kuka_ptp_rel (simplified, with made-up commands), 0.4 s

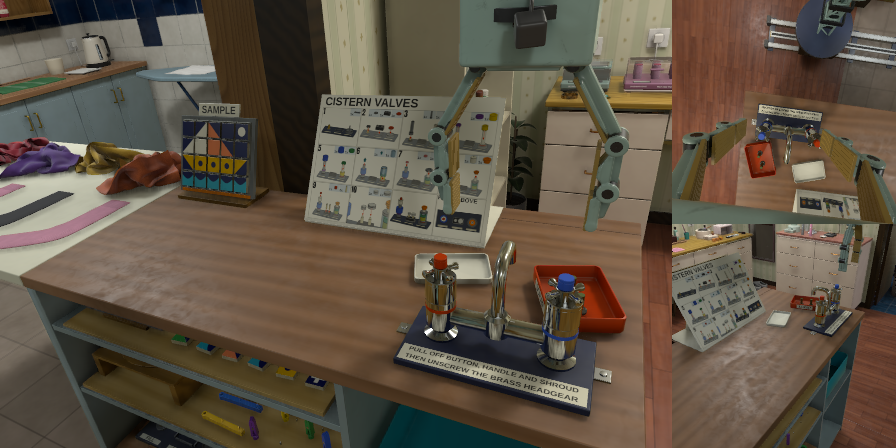R joints 21 29 109 0 41 -21, 684 -254 1134, 1 0 -100, 0 100 0, 139. Torso joints 220. Camera 141 -331 1399, 77 45 -46, 46 -88 -10

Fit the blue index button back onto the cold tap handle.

PTP_REL {A1 -0.13, A2 -0.03, A3 0.10, A4 -0.35, A5 -0.10, A6 0.39}
GRIP(150.0)
